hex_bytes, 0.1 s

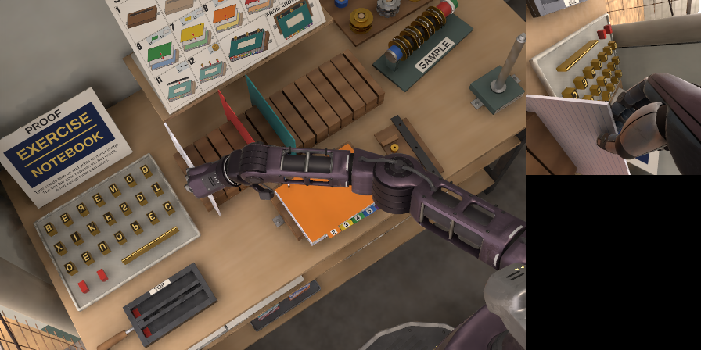R -244 1265 512, -33 79 52, -84 0 -54, 5, tips 12 29 105, 20 48 105, 5 47 105, -9 34 55, -18 33 50. Base. Camera 1413, -8 92 38, 100 9 0

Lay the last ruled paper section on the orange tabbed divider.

800800800800800800FFF80081B7FF8007F18018007F1800800800800800800800800800800
